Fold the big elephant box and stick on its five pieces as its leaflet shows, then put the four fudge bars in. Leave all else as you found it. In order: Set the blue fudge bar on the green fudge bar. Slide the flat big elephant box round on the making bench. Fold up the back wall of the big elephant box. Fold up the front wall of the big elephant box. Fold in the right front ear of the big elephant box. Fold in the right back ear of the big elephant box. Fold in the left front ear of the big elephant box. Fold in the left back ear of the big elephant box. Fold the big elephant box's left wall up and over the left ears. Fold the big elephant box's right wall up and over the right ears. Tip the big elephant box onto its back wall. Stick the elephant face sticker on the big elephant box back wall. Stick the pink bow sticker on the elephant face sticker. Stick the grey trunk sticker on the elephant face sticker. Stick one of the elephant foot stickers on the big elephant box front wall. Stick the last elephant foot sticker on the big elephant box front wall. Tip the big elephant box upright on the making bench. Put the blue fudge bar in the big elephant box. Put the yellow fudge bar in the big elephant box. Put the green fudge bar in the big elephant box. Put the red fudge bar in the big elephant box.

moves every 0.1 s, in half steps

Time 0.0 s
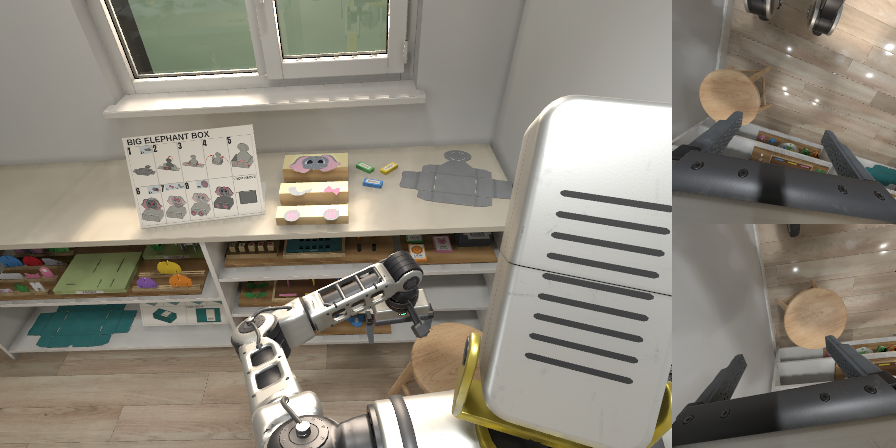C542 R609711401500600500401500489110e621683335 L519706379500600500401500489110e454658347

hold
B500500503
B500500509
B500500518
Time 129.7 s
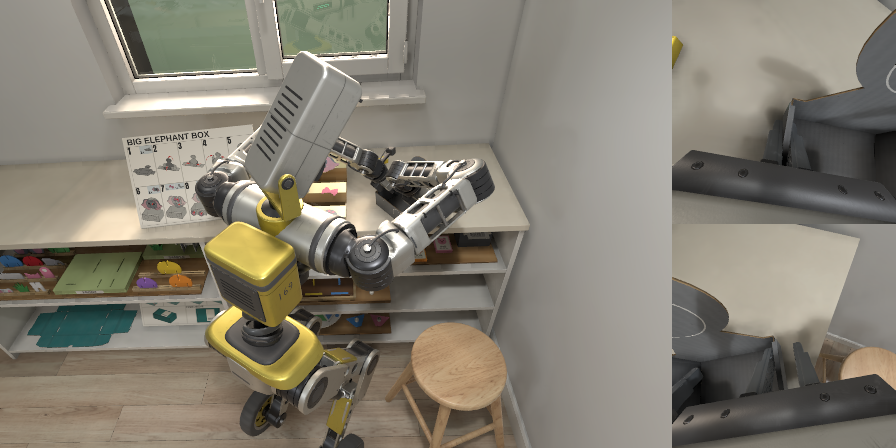C542 R559717506552581528556493417027e562643436 L538728539551580532553499415007e446650521

R496430445490488510500e526444437
R500450415486486515507 L492504509502494504500
R502468401484482520500 L495492493493482513500
R506476399482480522512 L492480482482466522500
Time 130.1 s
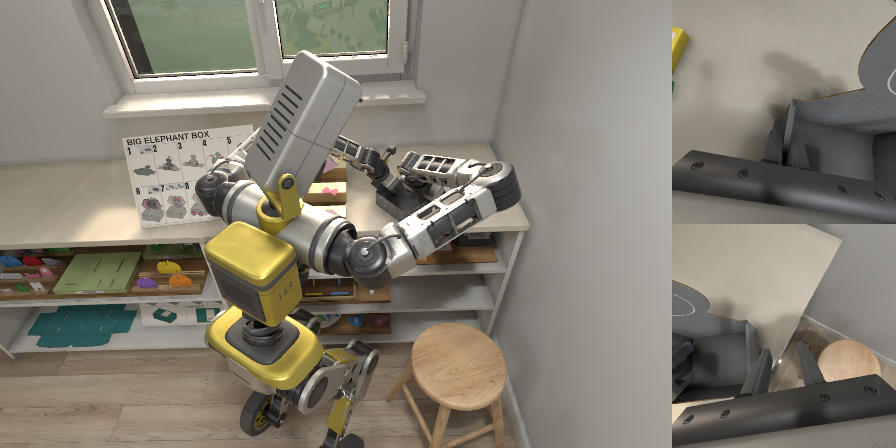C542 R559708492541587526564492424034e570634419 L537728539546582533558500419006e447649520

R509476399483478525500 L490474472477460525500
R513474400483476525500 L489482468474458525500
R516468403485478522500 L490488469471458525500
R515462405488480522500 L492492468470458521500
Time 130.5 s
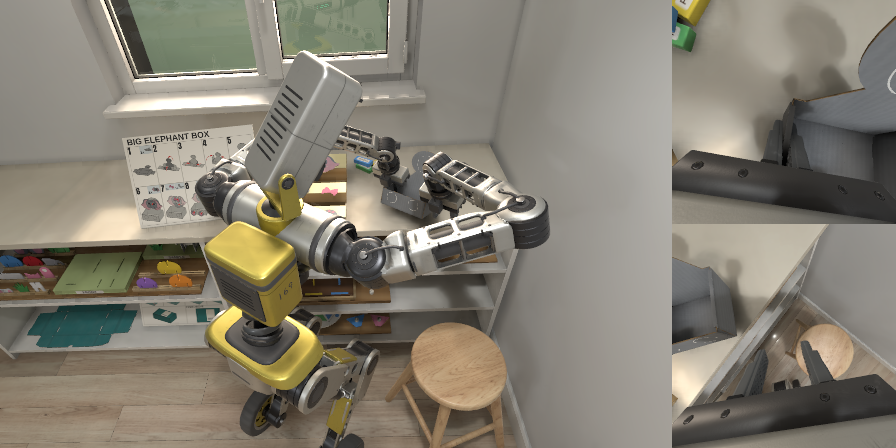C542 R562702471522595520577495436046e576635394 L535723533521594526580499440006e455648515

R512458408491484516500 L493494466470460518500
R509460410495488512500 L494494468468460517500
R507476425496494507500e490524420 L496494469465458514500
R503496443 L497496468465458511500
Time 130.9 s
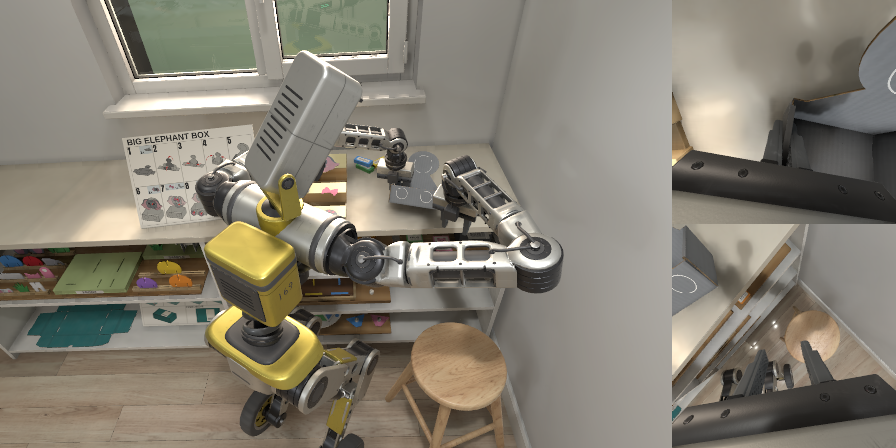C542 R564694451512598518582500443046e575641372 L533722525502600503596499471006e462652510

R502504469 L499498469465458508500
L499500469465458506500
L499500469465458503500
L502500469465460500500
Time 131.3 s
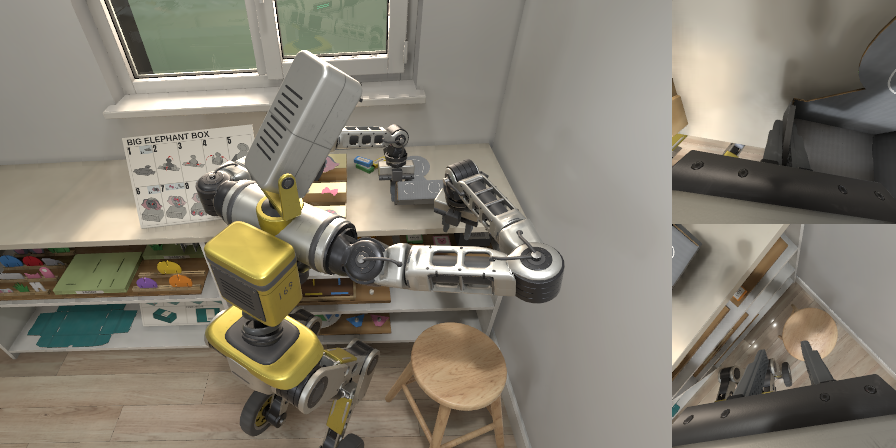C542 R565694448512598517582500443046e574643368 L533722518502597477600499502006e465657508

L502502469465460497500
L503502470464458494500
L503504470464458491500
L506506470466458487500
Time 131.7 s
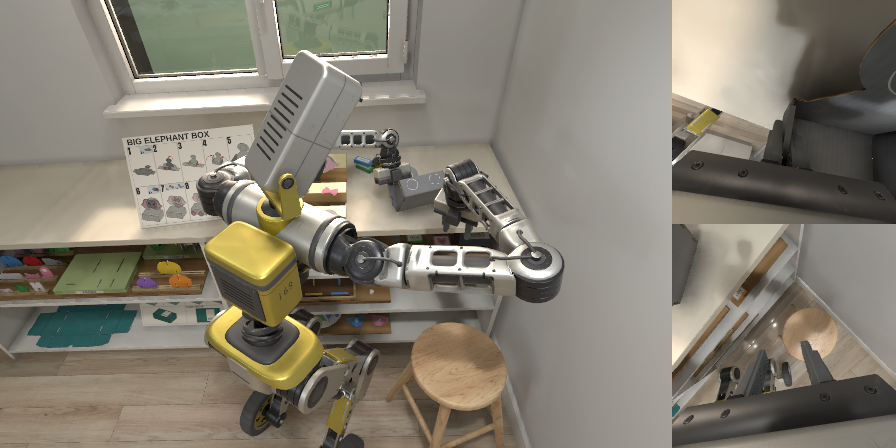C542 R565694448512598517582500443046e574643369 L534722511516588455594499533006e458661513

L506508470467458486500
L507510471467458483500
L507516474468460481500
L506522479472462480500
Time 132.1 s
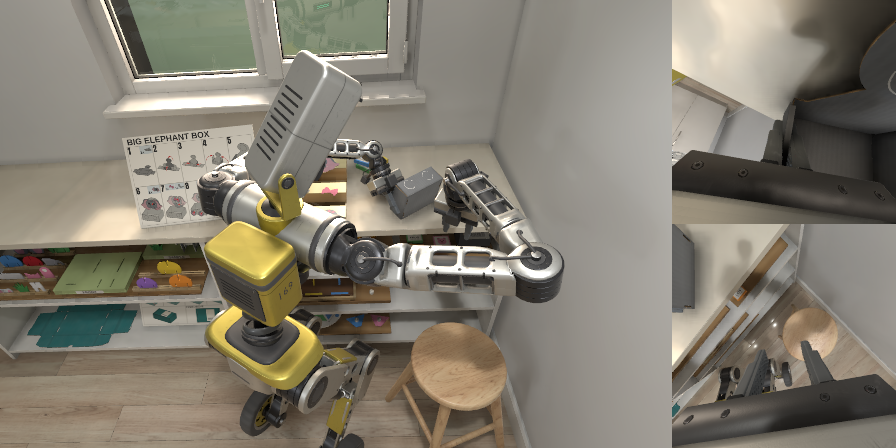C542 R565694448512598517582500443046e574643369 L535725506542572445580499560006e445668521

L504514487482476487500
L501506496
L501502499
L501502499501500501500
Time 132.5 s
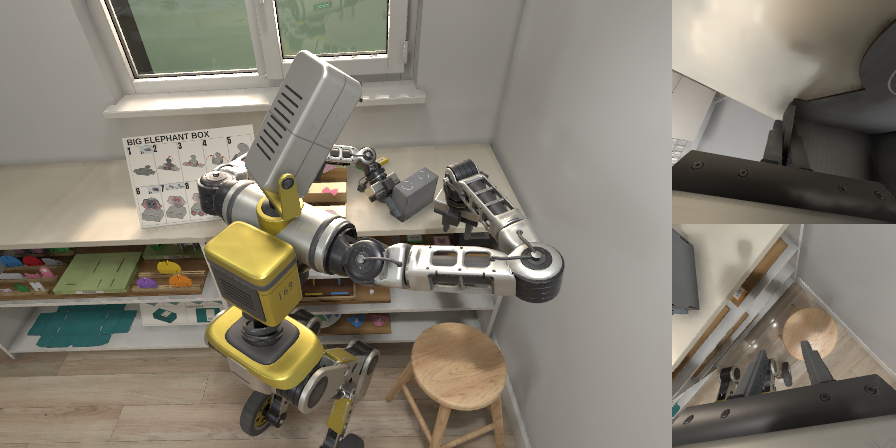C542 R565694448512598517582500443046e574643369 L536726505549567445575499566006e440672522

hold
L500502500
L500502500500500500520
hold
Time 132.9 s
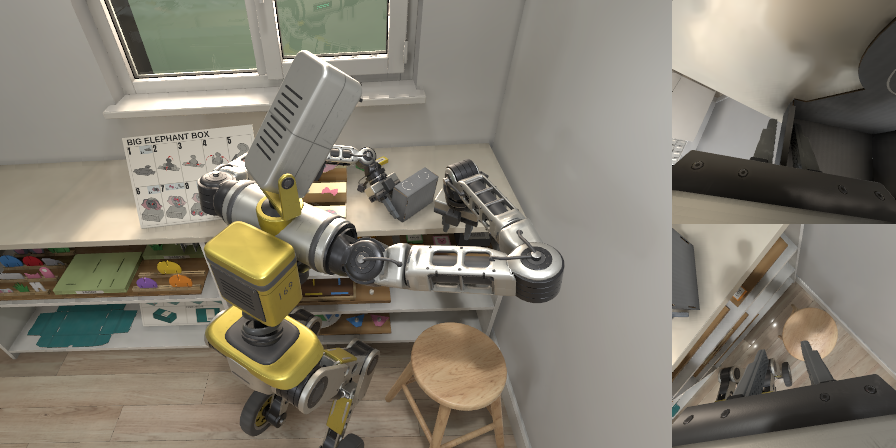C542 R565694448512598517582500443046e574643369 L536726504549568445575499566026e440672522

hold
hold
L497496503
L485480516
L472458534503500500500
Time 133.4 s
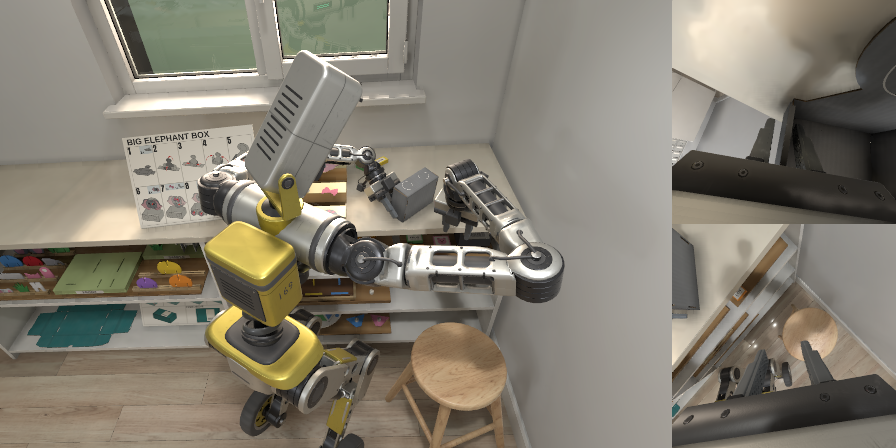C542 R565694448512598517582500443046e574643369 L535726505549568445575499566026e439671523

L457442550508504500500
L450436560518512501517
L453450566538530506500
L462470565560546509529
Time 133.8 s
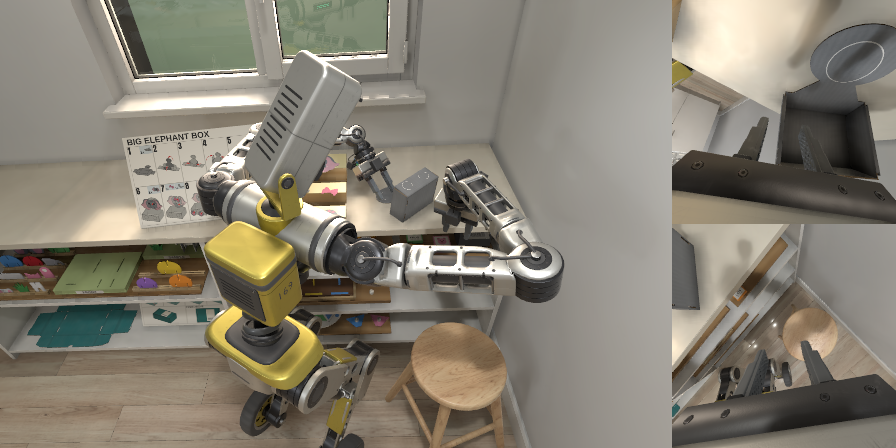C542 R565694448512598517582500443046e574643369 L526714516546573450579493561043e432661526

L471486566567556513500
L474494569564560519509
L476496573559562525500
L476492576555560526500
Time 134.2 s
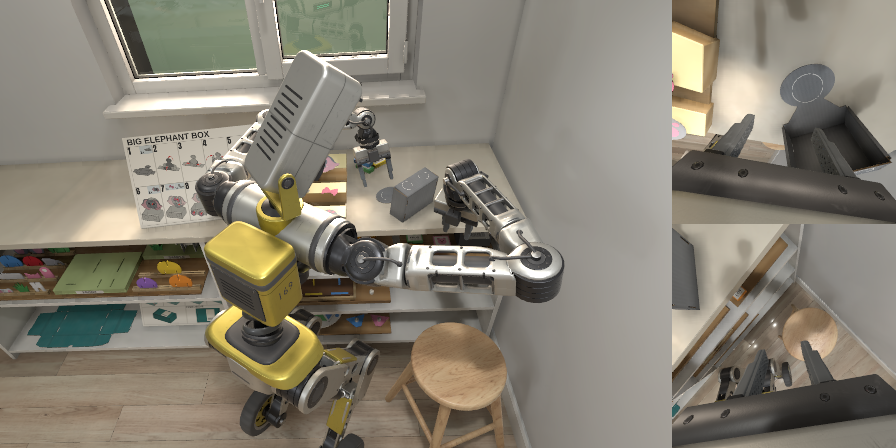C542 R565694448512598517582500443046e574643369 L519711533517597480598485511080e441650523

L476488573542550525500
L477486563528536520500
L486490539513518509500
hold
